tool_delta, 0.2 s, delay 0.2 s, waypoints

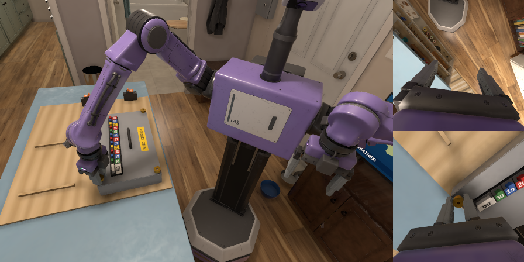R -284 641 449, 0 100 0, 18 0 98, 26. L 331 427 326, 0 100 0, 89 0 -46, 94. Base. Camera 1562, 6 66 75, 100 -9 0

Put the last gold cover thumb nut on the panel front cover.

R500499512500500491474 L500500500 B500500500
